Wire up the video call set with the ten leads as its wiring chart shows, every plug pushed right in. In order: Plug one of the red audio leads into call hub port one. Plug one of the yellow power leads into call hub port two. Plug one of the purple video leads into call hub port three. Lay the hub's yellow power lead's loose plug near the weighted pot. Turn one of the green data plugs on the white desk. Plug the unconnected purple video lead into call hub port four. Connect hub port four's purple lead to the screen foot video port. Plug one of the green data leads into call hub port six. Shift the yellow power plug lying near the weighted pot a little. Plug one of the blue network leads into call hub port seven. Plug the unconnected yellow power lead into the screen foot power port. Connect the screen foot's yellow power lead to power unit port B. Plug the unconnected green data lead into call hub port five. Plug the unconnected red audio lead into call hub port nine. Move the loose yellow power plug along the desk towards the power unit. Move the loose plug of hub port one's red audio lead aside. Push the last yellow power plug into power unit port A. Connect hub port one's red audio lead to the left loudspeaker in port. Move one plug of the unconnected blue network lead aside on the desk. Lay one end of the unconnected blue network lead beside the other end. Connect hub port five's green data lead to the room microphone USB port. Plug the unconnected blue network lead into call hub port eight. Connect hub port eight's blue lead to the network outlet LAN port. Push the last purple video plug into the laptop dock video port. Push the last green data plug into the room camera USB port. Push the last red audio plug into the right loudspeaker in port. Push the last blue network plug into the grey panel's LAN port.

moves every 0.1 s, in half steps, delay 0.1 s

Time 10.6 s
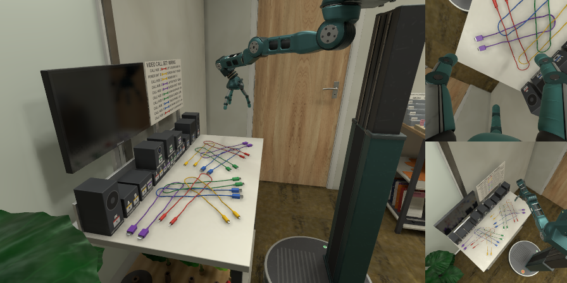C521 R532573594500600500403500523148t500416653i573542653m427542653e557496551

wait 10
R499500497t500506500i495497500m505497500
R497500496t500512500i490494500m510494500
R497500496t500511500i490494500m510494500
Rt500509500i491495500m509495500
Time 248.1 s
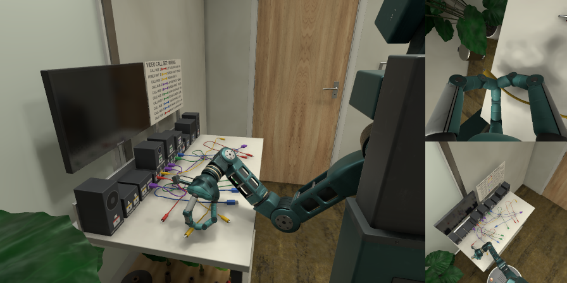C521 R483622392467581452546558567001t500494634i509505637m491505637e559623407

R454484573501552503500
R463484578500554504500i482489483
R466488579500556504500
R468494580500556504500
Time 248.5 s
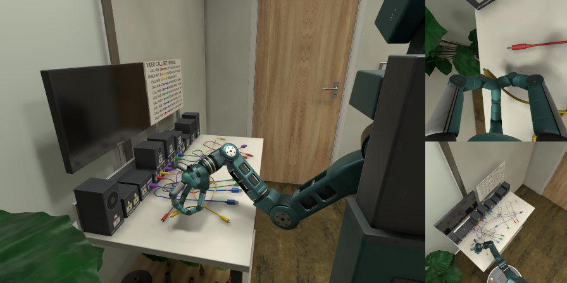C521 R472619409450581468567559544001t500495634i509505638m491505638e559622409

R468502580498556504500
R469508578498556504500
R468512576501554503500
R467518578501554503500
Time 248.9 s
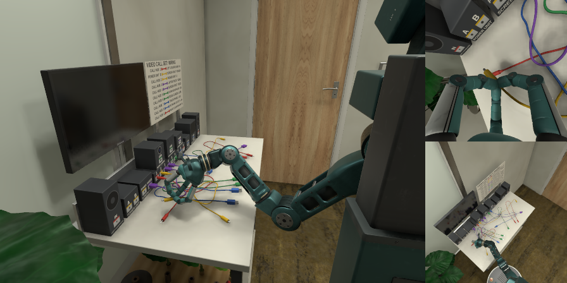C521 R465619426440579489578561513001t500495634i509505638m491505638e560623409

R465522577500554504500
R462526566501546503500
R456526552501536503500
R452522536501522503500
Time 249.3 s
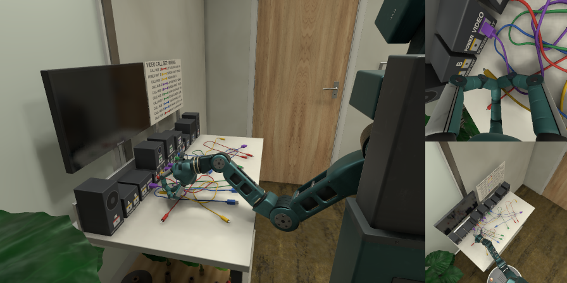C521 R456624442439578511577562485000t500495634i509505638m491505638e558622407

R453516521m518489483
R463512510
R477506506
R489502503t500508494i483490485m517490485
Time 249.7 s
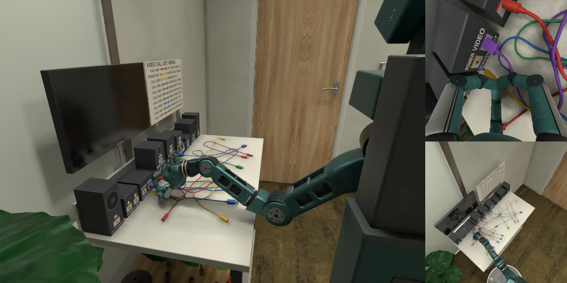C521 R447628446439578515575563480001t500495634i509505638m491505638e552617408

R497502501t500506495i486492488m514492488
hold
hold
R491496504504502506500t500507496
R485494508504502513500
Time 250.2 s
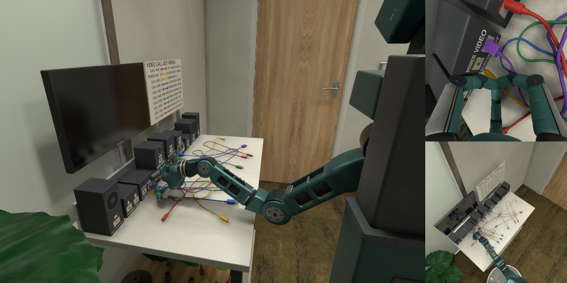C521 R446628447439578515575563481001t500494634i509505638m491505638e551616408

R488498505
R494500504501500503500
R493500501
R494504499
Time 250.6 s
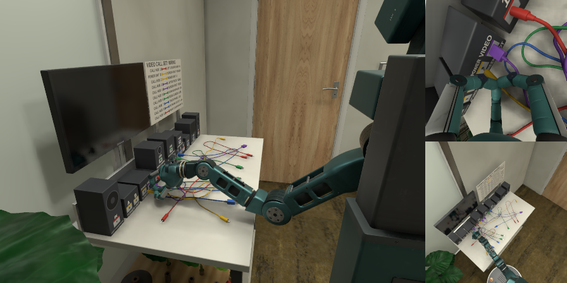C521 R444627448435574517571568481001t500495635i509505638m491505638e551616408

R495506497
R495504497
R495500502
R494496504
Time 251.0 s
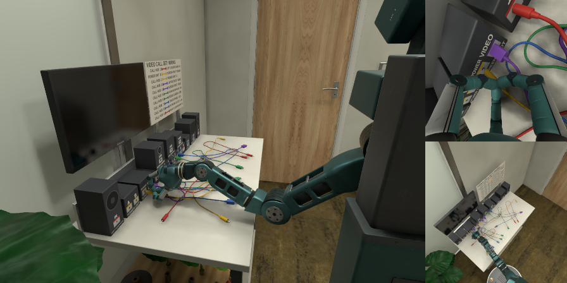C521 R442628448435574517571568481001t500495634i509505638m491505638e551616408

Rt500507495i485491487m515491487
Rt500508494i484490486m516491486
Rt500509493i482490484m518490484
Rt500510493i481489483m518489483
Rt500511491i480488481m520489481
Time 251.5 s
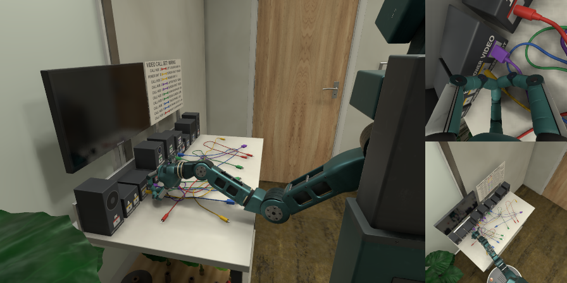C521 R442628448435574517571568481001t500495634i509505638m491505638e550615408

Rt500512491i479488480m521488480
R496498503i479488479
R492498503m521488479
R487498503
R485498503
R482500504
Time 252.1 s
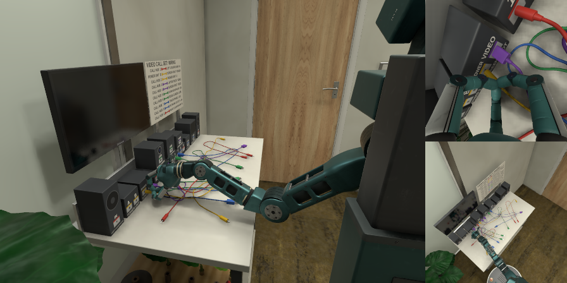C521 R441628448435574517571567481001t500495634i509505638m491505638e549615408

R479500505
R477498506
hold
hold
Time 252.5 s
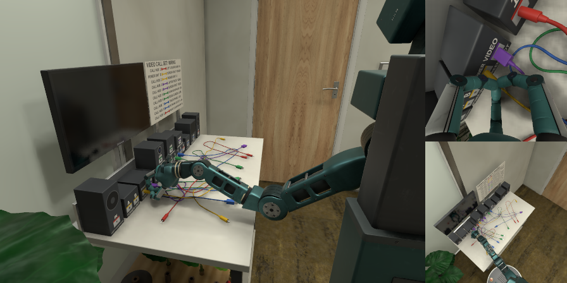C521 R440628448435574517572567481001t500495634i509505637m491505638e548613409

hold
R492498503t500510492i480489481m520489481
R497498501t500501497i489494489m511494489
R499498502t500491502i502501497m498501497
Rt500486503i507504499m493504499
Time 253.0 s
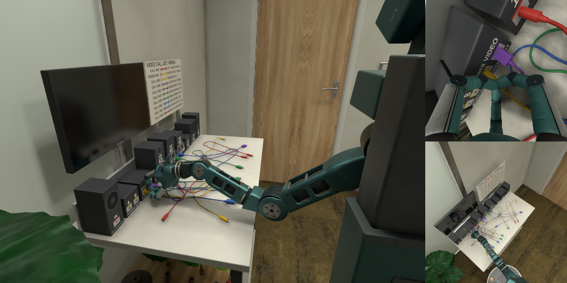C521 R440628448435574517571568481001t500495634i509505637m491505638e548614409

Ri508505500m492505500
Rt500493502i508505501
Ri506503501m498501500
hold
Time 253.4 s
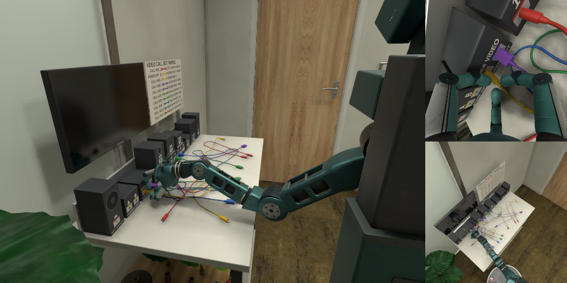C521 R440627448434573517571568481020t500481637i516509636m484509636e548613409

R502502501
R502502501i502501501
hold
Ri501501501
hold
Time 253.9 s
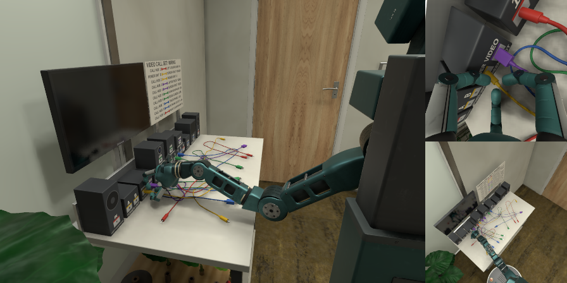C521 R440628449434574517571568481023t500481637i518510636m484509636e548613409

hold
R504496500t500501500i500500501
R510490498
R522480496i500500501
R536470491
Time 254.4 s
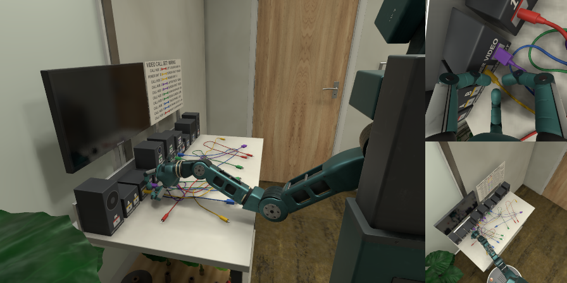C521 R441626448435574517571568481022t500481637i517510637m484509636e549614409

R551466488i499500500
R564464485i499499499
R570466482
R567468483
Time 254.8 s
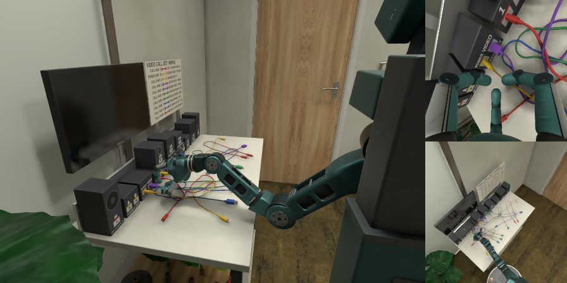C521 R453619446434573518571568481021t500482637i517510637m484509636e555620407

R551476488
R531484491
R513492496
hold
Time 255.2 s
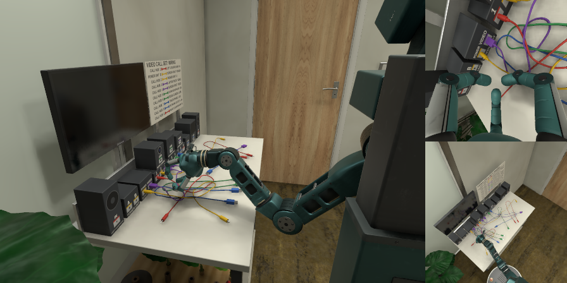C521 R463614443434573517571568481021t500482637i517510637m484509636e560624406

hold
R500500500
hold
hold
R500498500
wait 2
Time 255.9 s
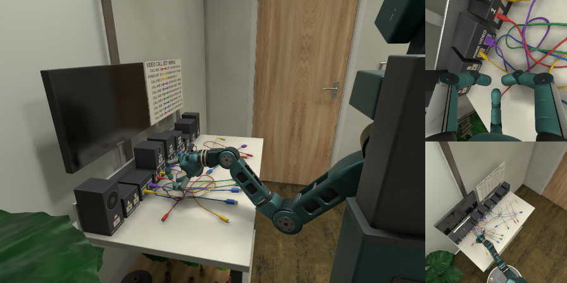C521 R463614443434574517571568481021t500482637i517510637m484509636e560624406

hold
B502500500
B510500500
B520500500
B531500499
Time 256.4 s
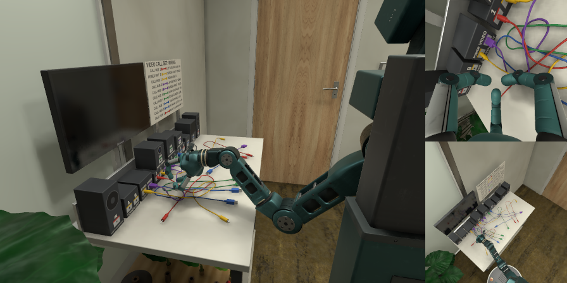C521 R463614444435574518571568482021t500482637i517510637m484509636e560624408

B540500499
B548500499
B555500499
B561500498
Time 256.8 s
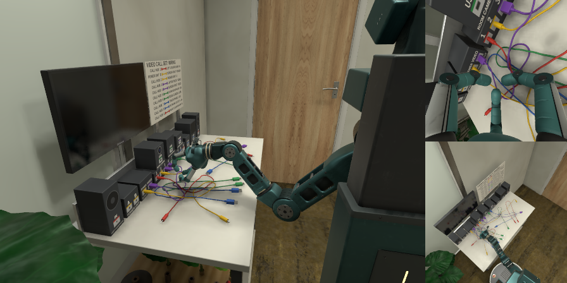C521 R467614461435574518571568481021t500482637i517510637m484509636e564624424

B565500498
B566500498
R500500500 B567500498
B565500498
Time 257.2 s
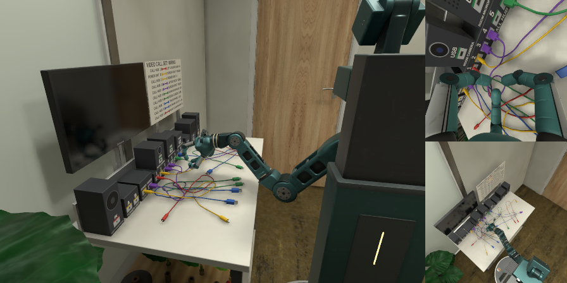C521 R474614489435574518571568481021t500482637i517510637m484509636e571624451

B562500499
B557500499
B551500499
B543500499
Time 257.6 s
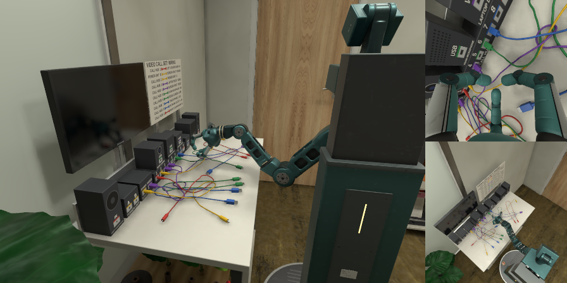C521 R481614516435574518571568481021t500482637i517510637m484509636e577624478

B534500499
B524500499
B513500500
hold
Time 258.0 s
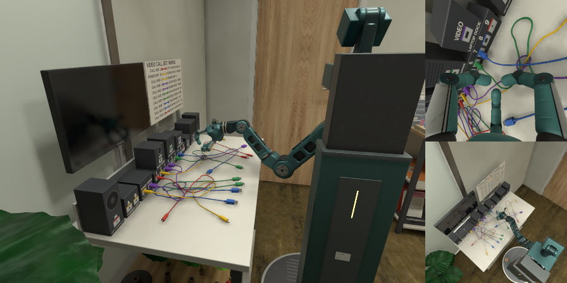C521 R485614532435574518571568480021t500482637i517510637m484509636e581624494

hold
hold
hold
hold
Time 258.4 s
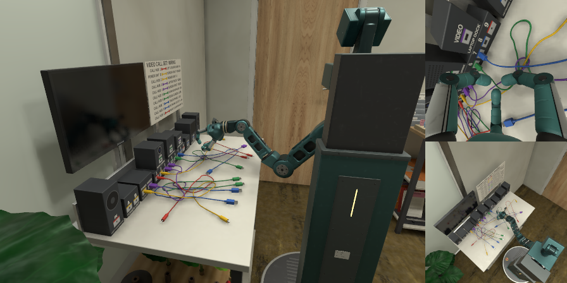C521 R485614532435574518571568481021t500482637i517510637m484509636e581624494

R503498486500492500500
R506498467501482498500
R510496445501468498500
R516496425503454499500
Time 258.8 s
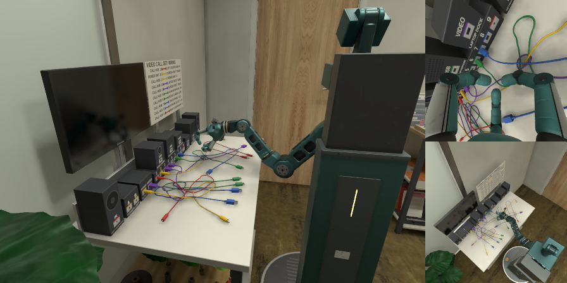C521 R485614529434574514572567485021t500482637i517510637m484509636e582624494

R518496412504448497500
R518498408502446496500
R516500407502444496500
R516502407501442498500
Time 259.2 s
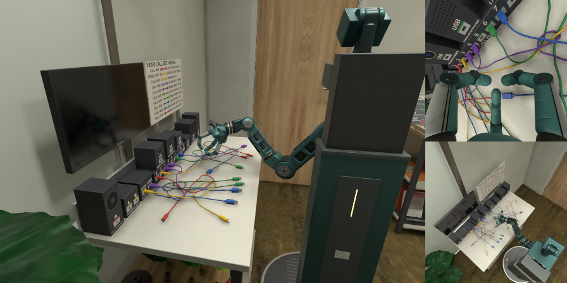C521 R489613510434575492574566514021t500482637i517510636m484509636e583625494

R515504404501442498500
R515504404502444496500
R514506406502444496500
R514508406502444496500
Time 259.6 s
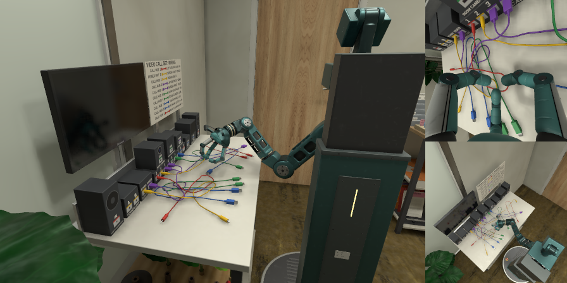C521 R492614489444576468562564544021t500482637i517510636m484509636e581624493

R515508409502444496500
R515510409502446496500
R513512408502446496500
R514514406502446496500
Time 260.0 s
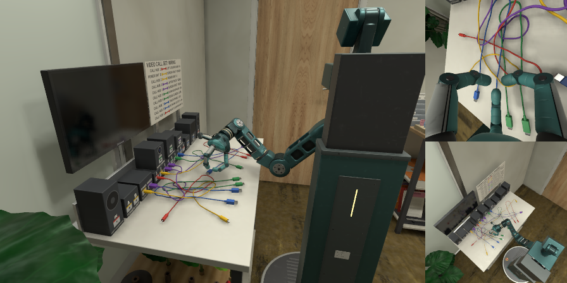C521 R496616468464578450540562568021t500482637i517510636m484509636e574620490

R514514406502446496500
R512516405502446496500
R513518404502446496500
R515520404504446497500
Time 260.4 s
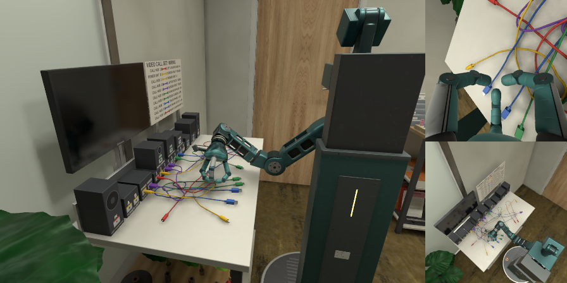C521 R500619447489580441511560579021t500482637i517510636m484509636e566614483

R513522408504448497500
R512522414501452498500
R510516436501462498500
R507510459501476498500
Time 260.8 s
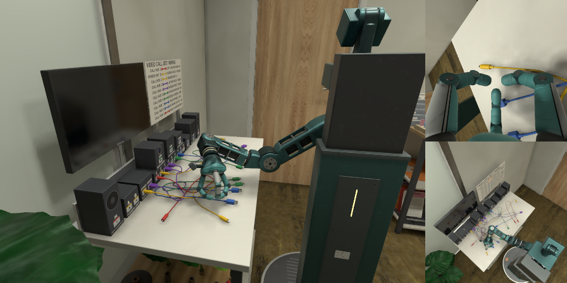C521 R503624427514581443480559578021t500482637i517510636m484509636e556604472

R503504481500490500500
R500502496
hold
hold
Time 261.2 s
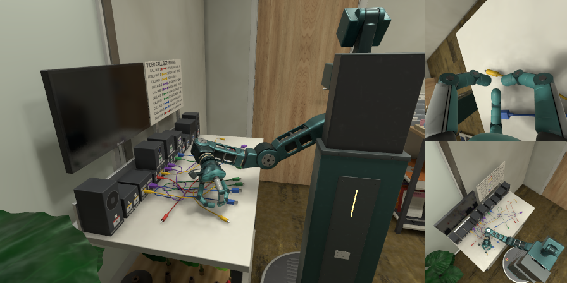C521 R505626421520581445471559576021t500482637i517510636m484509636e553599468

hold
R503508490
R507518481503500499500
R509528478
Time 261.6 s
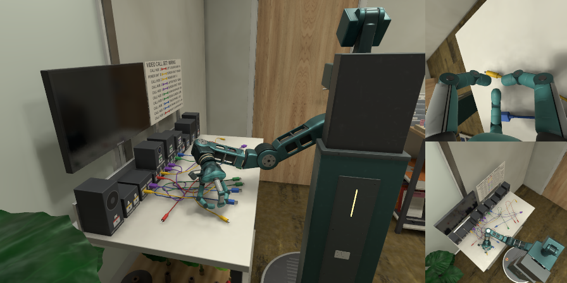C521 R505627420520581445472558576021t500482637i517510636m484509636e553600468

R508532479
R505526487
R502516496t500503500i498499500m502499500
R500510500t500505500i496497500m504498500
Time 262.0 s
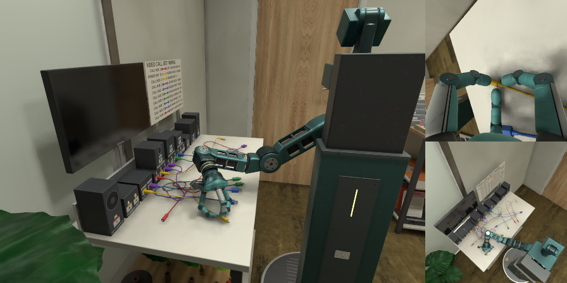C521 R506633416521582446472558577021t500482637i517510636m484509636e555602466

Rt500505500
Rt500505500i496498500m504498500
Rt500504500i496498500m504498500
Rt500502500i496498500m501499500
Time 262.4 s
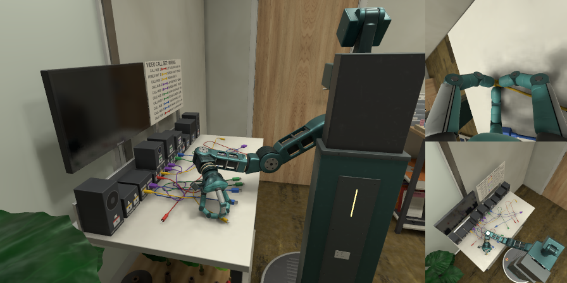C521 R506633416520582446471558577011t500488637i512507637m487507636e555602466

Rt500502498i497498498m503498498
Rt500504497i495497496m506497496
hold
Ri495497496
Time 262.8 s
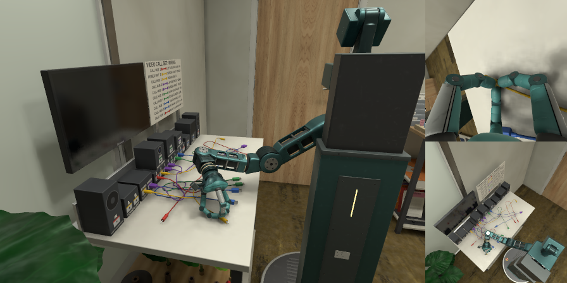C521 R506633416520582446472558577007t500490635i511506636m489507636e555602466

hold
Rm505497497
Ri494497496
Rt500502499i494496495m506497496
R500494500i493496495m507496496
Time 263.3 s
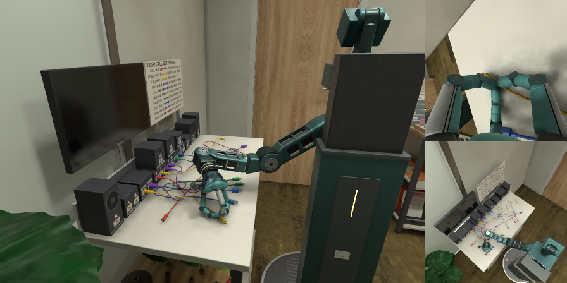C521 R506634416521582446472558577005t500492634i511506636m489506636e555602466

R500484500t500502499i492496494m507496495
R500468500t500503500i493496495m508496495
R499458502500504500500t500503499i492495494m508495494
R497460510500516500500t500503499i491495494m509495494
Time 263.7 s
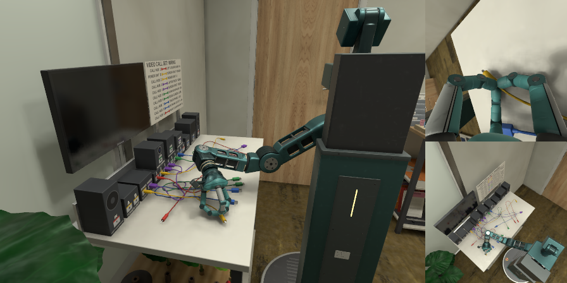C521 R506630416521582446472558577002t500494633i509505635m490506635e555602466

R497470519500528500500t500504498i490494492m510494492
R495482527500540500500i489494492m511494492
R493490530500548500500t500505497i488493491m512493491
R494494533500552500500
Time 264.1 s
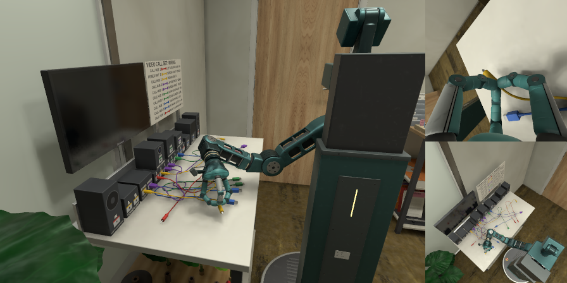C521 R505623420509582444487557581001t500494633i509505636m491505636e559608469

R493494532499552502500
R493494530499550502500t500506497i487493490m513493490
R494494529500546500500i488493490m512493490
R496496521500534500500i487492489m513493489
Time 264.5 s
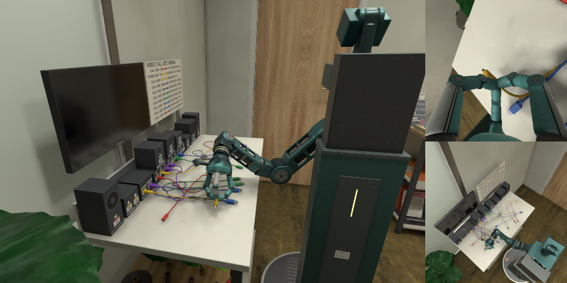C521 R503622427487582444519557580001t500494634i509505636m491505637e570619472

R496498512499522502500t500508495i485491487m515491487
R497500505t500506496i488493490m512493490
R499500502500502500500
hold
